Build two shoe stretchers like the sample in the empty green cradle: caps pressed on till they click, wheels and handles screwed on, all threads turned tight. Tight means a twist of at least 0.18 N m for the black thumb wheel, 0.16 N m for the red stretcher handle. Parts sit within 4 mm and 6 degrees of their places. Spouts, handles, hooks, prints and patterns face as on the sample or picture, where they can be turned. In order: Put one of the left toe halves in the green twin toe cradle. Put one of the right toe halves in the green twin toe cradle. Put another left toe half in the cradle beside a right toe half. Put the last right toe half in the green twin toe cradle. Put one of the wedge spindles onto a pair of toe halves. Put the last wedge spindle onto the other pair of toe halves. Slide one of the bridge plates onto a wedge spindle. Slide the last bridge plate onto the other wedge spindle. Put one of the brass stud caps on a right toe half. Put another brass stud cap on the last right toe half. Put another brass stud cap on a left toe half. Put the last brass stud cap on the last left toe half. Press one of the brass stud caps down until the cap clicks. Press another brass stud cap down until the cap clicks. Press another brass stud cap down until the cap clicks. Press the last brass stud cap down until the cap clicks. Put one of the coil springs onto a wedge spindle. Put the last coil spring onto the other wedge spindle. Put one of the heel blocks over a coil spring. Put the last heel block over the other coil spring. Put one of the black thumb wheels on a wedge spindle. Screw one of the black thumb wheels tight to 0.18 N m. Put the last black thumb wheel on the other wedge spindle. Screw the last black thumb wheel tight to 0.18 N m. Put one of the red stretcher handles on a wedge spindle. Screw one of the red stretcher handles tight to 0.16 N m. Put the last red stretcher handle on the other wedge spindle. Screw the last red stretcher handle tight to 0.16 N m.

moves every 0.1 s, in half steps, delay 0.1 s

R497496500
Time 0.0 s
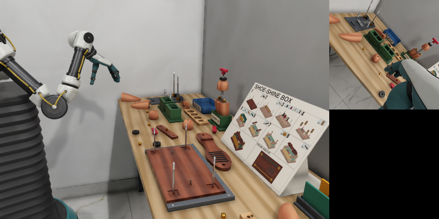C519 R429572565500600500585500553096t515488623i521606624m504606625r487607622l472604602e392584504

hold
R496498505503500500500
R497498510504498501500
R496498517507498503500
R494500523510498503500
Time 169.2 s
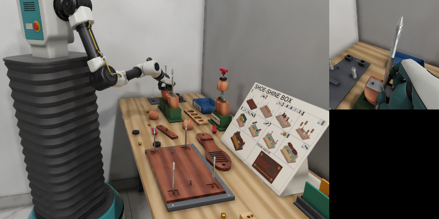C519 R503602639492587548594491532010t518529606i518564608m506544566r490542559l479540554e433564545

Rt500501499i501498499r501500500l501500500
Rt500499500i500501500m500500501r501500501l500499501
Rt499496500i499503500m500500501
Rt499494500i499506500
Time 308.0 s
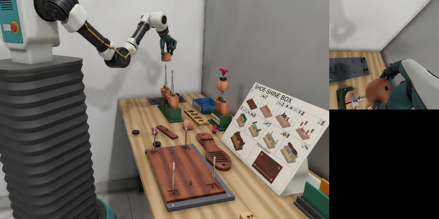C519 R503554639501600500551500586048t515514624i524577626m507576626r490543556l478542551e444546569

R494522498
R496530499
R498536499
R498550499
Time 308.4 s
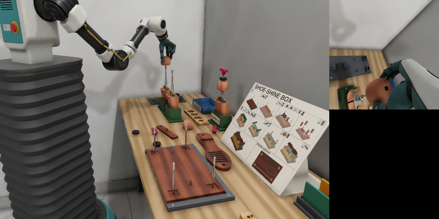C519 R503559639501600500551499586048t515514624i524577626m507576626r490543556l478542551e442548568

R498562499
R497566500
R497558500
R498542499
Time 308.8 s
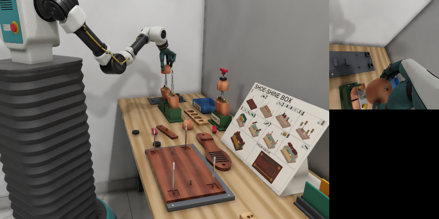C519 R503573639501600500551500586048t515514624i524577626m507576626r490543556l478542551e439553564

R498524499
R496510499
hold
hold
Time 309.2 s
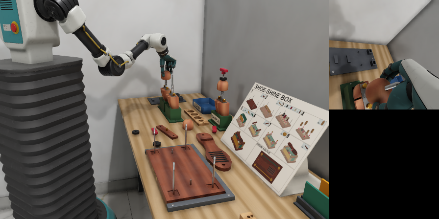C519 R503579639501600500551499586048t515514624i524577626m507576626r490543556l478542551e439554563

hold
R498496499
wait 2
R498494499
Rt502515498i498493499
hold
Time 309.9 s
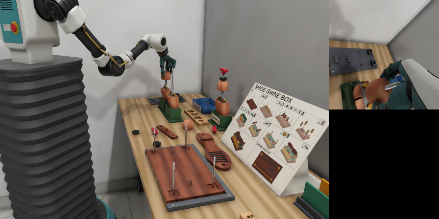C519 R503579639501600500551499586048t515514624i524577626m507576626r490543556l478542551e439554563

hold
Rt500507499i500496499m500497499
Rt499500500i501500500m500500501
Rt499498500i500502500m500502500
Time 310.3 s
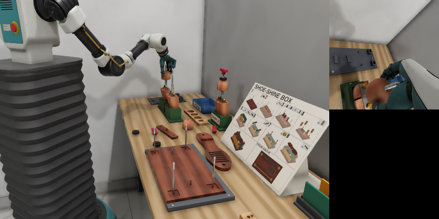C519 R503579639501600500551499586049t515513624i524577625m507576626r490543556l478542551e439554563

Rt500496500i500504500m500504500
Rt500491500i500511500m500512499r500499502l500499501
Rt500493500r500500504l501498505
Rt500496500i500506500r500499503l500499503
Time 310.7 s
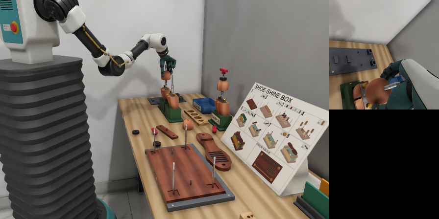C519 R503579639501600500551499586064t515506625i524585626m507585626r490542557l478541552e439554563

Rm500502500r500498506l501498503
R497494500t500501500r500498505l501498503
R497486500r500499505
R496472499r500500502
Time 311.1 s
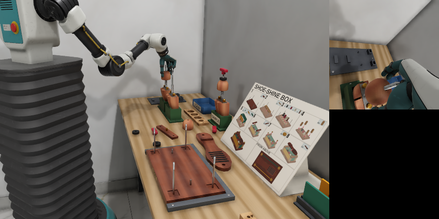C519 R504578639501600500551499586069t515505624i524588626m507589625r490540564l479538557e439554563

R496458499r500500502l500500501
R498446499
R498438499l500501501
R497438500
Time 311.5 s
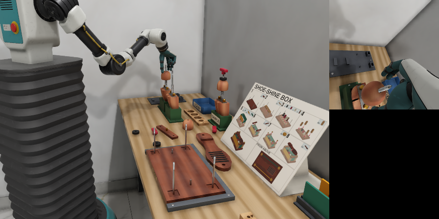C519 R504569639501600500551499586068t515505624i524588626m507589625r490540566l479538558e441551565

R497440500l500501501
R497452500498500499500
R497466500
R496482499
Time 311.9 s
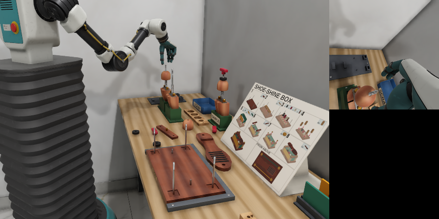C519 R503559639502600500551499586068t515505624i524588626m507589625r490540566l478539559e443548568

R497490498
hold
hold
R497496500
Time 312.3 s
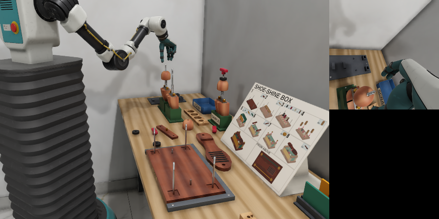C519 R503558639502600499551500586068t515505624i524588626m507589625r490540566l478539559e443548568

hold
hold
R494496501
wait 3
R500498490502500501500
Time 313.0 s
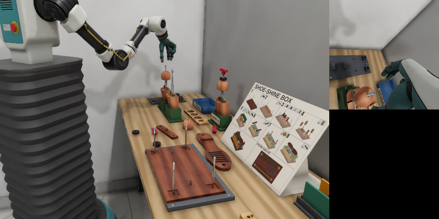C519 R503557639502600499551500586068t515505624i524588626m507589625r490540566l478539559e443548568

R505502478503502502500
R512506459503506505500
R517510440504510508500
R519514418504516508500
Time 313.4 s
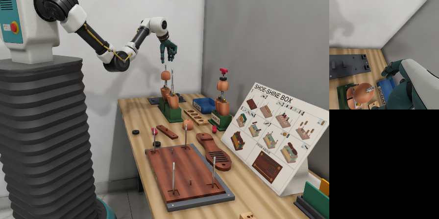C519 R505559633499600501554499584068t515505624i524588626m507589625r490540566l478539559e447551559

R519520405505522507500
R520528401503524505500
R521534404502524504500
R524542409499522502500
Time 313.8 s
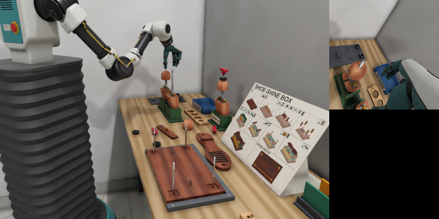C519 R510565613495600505566500575068t515505624i524588626m507589625r490540566l478539559e453554535

R526550413497520500500
R528558420498516499500
R530566427497512498500
R531572433495510496500
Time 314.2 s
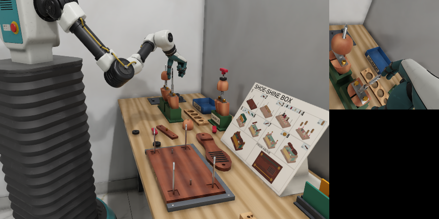C519 R517577595495600504576501565068t515505624i524588626m507589625r490540566l478539559e455552512

R530574434495508496500
R529576438497508498500
R529578441497510498500
R526582442497512498500
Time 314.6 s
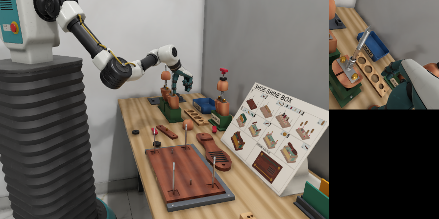C519 R524594581497600502580501560068t515505624i524588626m507589625r490540566l478539559e453550503

R524580445498514496500
R517570453498514496500
R513556462498512496500
R508538473500508497500
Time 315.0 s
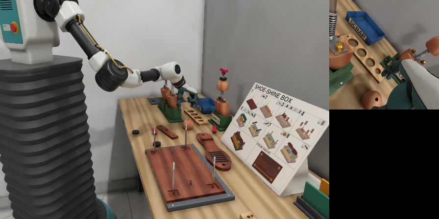C519 R529610569499600501585500552068t515505624i524588626m507589625r490540566l478539559e450553501

R502524484500506500500
hold
R498500499
R499496502
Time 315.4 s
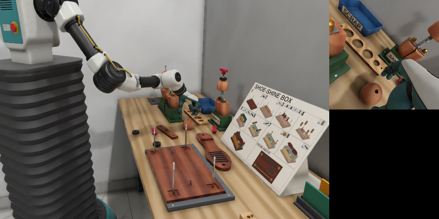C519 R530615566500600501587500549068t515505624i524588626m507589625r490540566l478539559e449553501

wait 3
R499496502
hold
hold
R500506500
R502514501498500499500
R500526503
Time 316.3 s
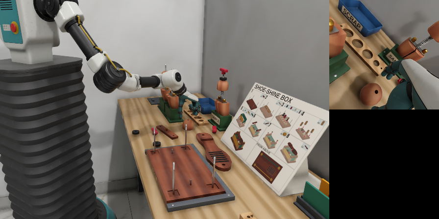C519 R530616566500600500587500549068t515505624i524588626m507589625r490540566l478539559e448554503

R500532503
R499536502
R497532500
R497526500
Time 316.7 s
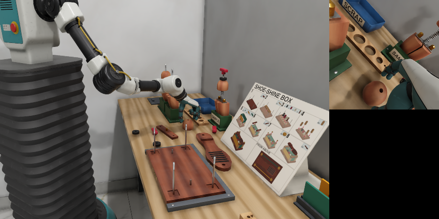C519 R531624566500600500587500549068t515505624i524588626m507589625r490540566l478539559e446557508

R497518500
R497508500
hold
hold
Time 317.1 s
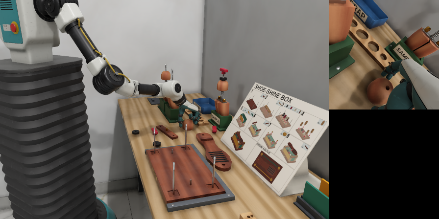C519 R531627566500600500587500549068t515505624i524588626m507589625r490540566l478539559e446558509

Rt500506500i500495500m499494500
Rt500512500i500489500m499488500
Rt500511500i500489500m500488500
Rt500502500i500499500m500499500
Rt501508499i499499500m500498499r500500498l501500499
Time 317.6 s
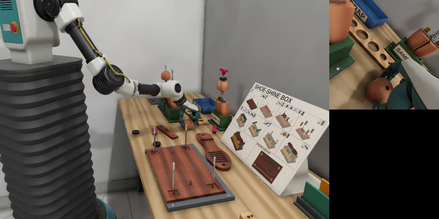C519 R531627566500600500587500549050t515514625i524579626m506579626r490540566l478539559e446558509

Rt501517498i499495499m500494498r500500497l501500497
Rt501520497i499491499m500490498
R499488502t501517497i499491499r500500497l501500497
R499476502t501520496i499487498m500487497r500500497
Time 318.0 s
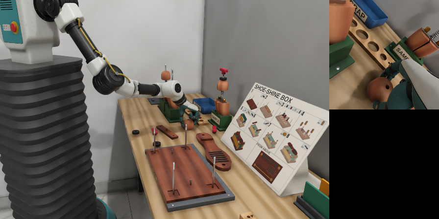C519 R531627566500600500587500549048t515517624i523580625m506580625r490540563l479539557e446558509

R499462502t501521496r500500497l500500498
R497454500r500500497l500500498
R497458500
R497470500t501521496r500501497l500501498
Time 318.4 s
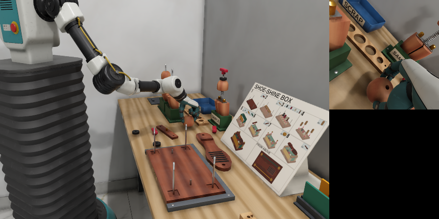C519 R531620566500600500587500549047t515516624i524579625m506579625r490540560l479539554e448555504

hold
R500492500t501520496i499489499m500489498l500501498
R499496502t501519497r499501499
Ri499490499l500501499
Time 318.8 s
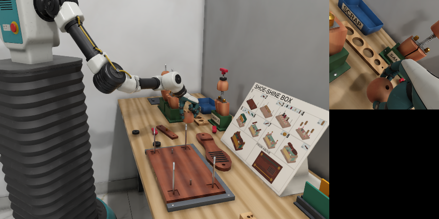C519 R531617566500600500587500549047t515516624i524578625m506578625r490541557l479541552e448554503

Rm500490498r500501499
Rt500518497r500501499
R498490503t500517497i499491499m500491498
R496482505r500501499
R493464512t501516497i499492499
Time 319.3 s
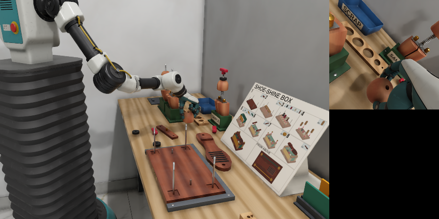C519 R531616567500600500587500549048t515516625i524578626m506578625r490542556l478541551e448554503

R491444521
R488422528500498500500
R484406536502498501500
R482398542t501518497i499491499
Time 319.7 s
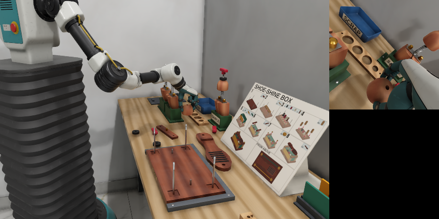C519 R529606570500600500587500549048t514515624i524578625m506578625r490543556l478541551e450552501

R481396546
R478396549
R477402551500498503500
R476400552
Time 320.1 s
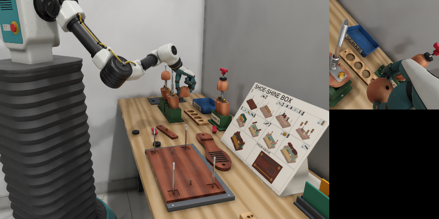C519 R525582581500600501587500550048t514516624i524578626m506578625r490543556l478541551e457549505

R474400548500498500500
R471400549
R469402552498498499500
R468422556497500498500
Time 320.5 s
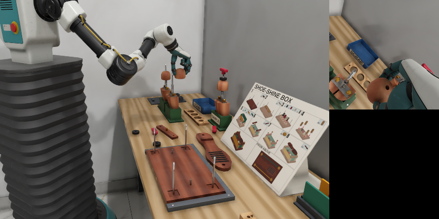C519 R520564590500600501586500551048t514516624i524578626m506578625r490543556l478541551e459549516

R466450562
R468472556498502499500
R476488537
R485494519500502500500
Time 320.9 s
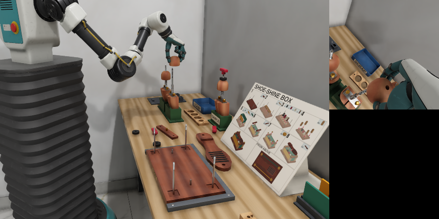C519 R513552603501600500587499550048t514516624i524578626m506578625r490543556l478541551e452553542

hold
hold
hold
hold
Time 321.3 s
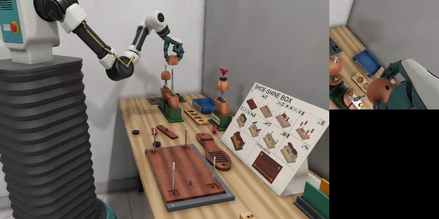C519 R512552605501600500587500549048t514516624i524578626m506578625r490543556l478541551e451554544

hold
hold
R496496499
R496496499
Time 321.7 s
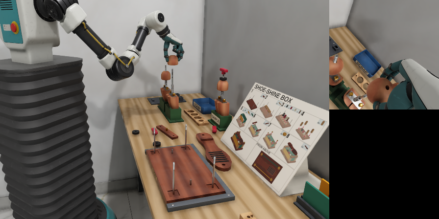C519 R512552605501600500587500549048t514516624i524578626m506578625r490543556l478541551e451554544

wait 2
R494506501
R493514502
R494522501t502518497
R497524500
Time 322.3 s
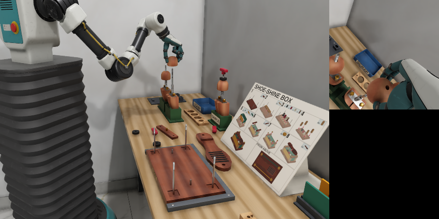C519 R511555605501600500587500549048t514516624i524578626m506578625r490543556l478541551e450555543

R497530500
R497536500
R496550499
R498562499
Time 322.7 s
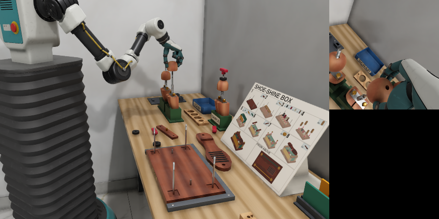C519 R511563605501600500587500549048t515516624i524578626m506578625r490543556l478541551e447558540

R498566499
R498560499
R497544500
R497526500
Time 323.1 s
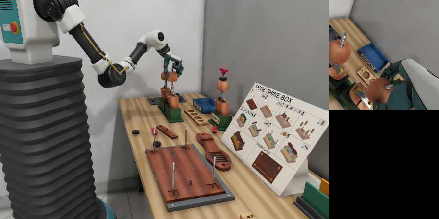C519 R512577605500600500587500550048t515516624i524578626m506578625r490543556l478541551e442561537

R497510500
hold
hold
hold
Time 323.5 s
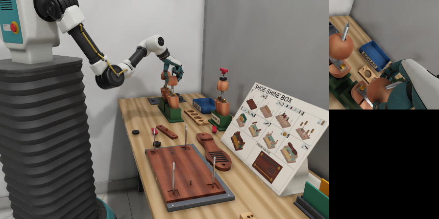C519 R511579605501600500587500549048t515516624i524578626m506578625r490543556l478541551e442561536

Rt501509499i500496499m500495499
Rt500499500i500499500m500499500
Rt500498500i500502500m500502500
Rt500496500i500504500m500505500
Rt500491500i500511500m500511500r500499502l500499501
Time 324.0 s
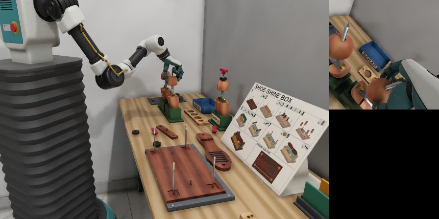C519 R511579605501600500587500549052t515513624i524580625m506580626r490543556l478541551e442561536

Ri500509500m500508500r500497503l501497503
Rt500495500i500505500r500498506l500498505
Rr500499504l500499503
R497492500r500500503l500500502
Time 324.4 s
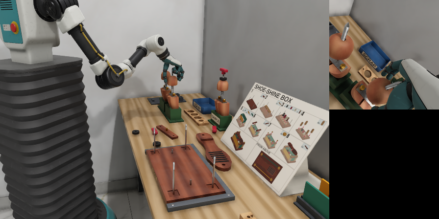C519 R511579605501600500587500549069t515505624i524589626m506588626r490540561l478539555e442561536

R497486500r500500502l501500502
R497472500r500500502
R497458500r500500502
R497446500r500500502l500500502
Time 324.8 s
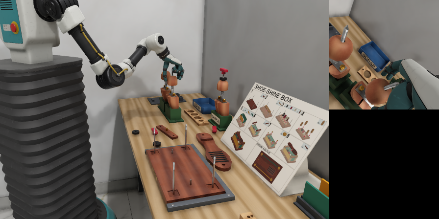C519 R511576605501600500587500549069t515505624i524589626m506588626r490540563l479539557e443560537

R497438500r500500502
R497438500l500500502
R497442500
R497452500
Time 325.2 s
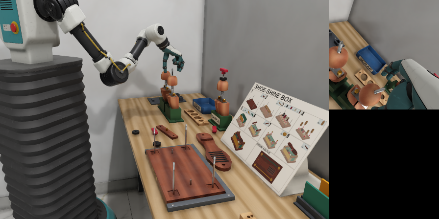C519 R511564605501600500587499549069t515505624i524589626m506588626r490540565l479539559e447557540

R497466500
R497480500
hold
hold
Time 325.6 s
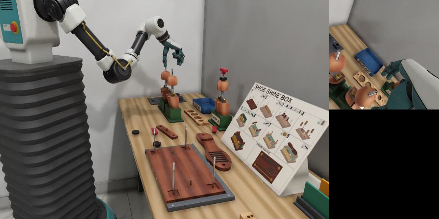C519 R511558605501600500587500549069t515505624i524589626m506588626r490540566l479539560e449556542

R498496499
hold
R495494496501500498500t500511500i500489500m500489500
R489490488507498495500t500505500i500498500m500497500
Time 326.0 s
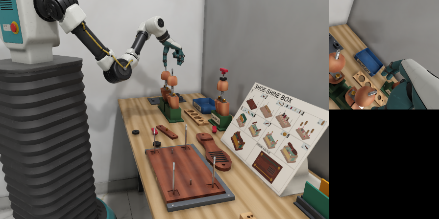C519 R511558605501600500587499549064t515507625i524586626m506586626r490540566l479539560e449556541

R477488471512494492500i500498500m500497500
R465488451516490487500t500503500i500495500m500496500
R455500438513486487500i500496500
R447520435503480493500t500504500i500495500
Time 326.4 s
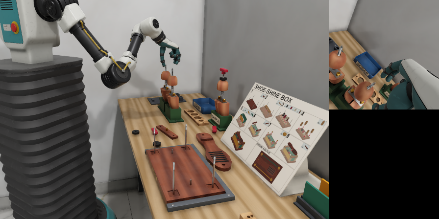C519 R506557596509599510583487555052t515513625i524580626m506579626r490540566l479539560e450556517

R445542438496476499500t500503499m500497499
R447560445492474504500t501511498i499494499m500494498r500501498l500500498
R449574449489474507500t500501500i500499500m500500499r500500501l501500500
R455584454491476508500m500502501
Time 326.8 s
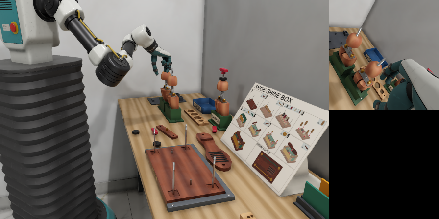C519 R495569582507600506571491570040t516520623i523576625m506575624r490540565l479539559e456538485

R458588456494478508500m500503501l500500501
R463590457495480506500
R461592459496482505500
R461590459499486504500
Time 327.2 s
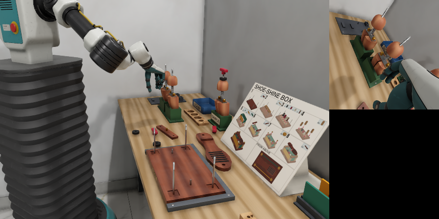C519 R486588572502600503560497580046t515516624i524577626m506578625r490540566l479539560e452531474

R460588458499488504500
R457584455500490503500
R453584453499490502500
R450578450497492500500
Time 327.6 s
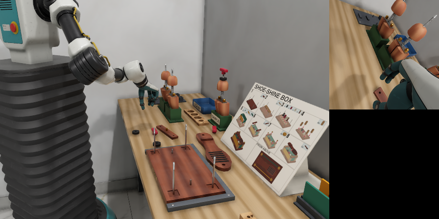C519 R477607562499600502553498585046t515516624i524577626m506578625r490540566l479539560e435539468

R449570452
R453558457498496499500
R462544467
R476528478497500500500
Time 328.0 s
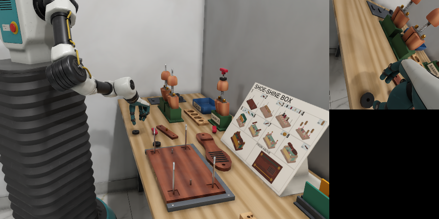C519 R467621552500600501551499586046t515516624i524577626m506578625r490540566l479539560e420543465

R486514489497500500500
hold
hold
hold
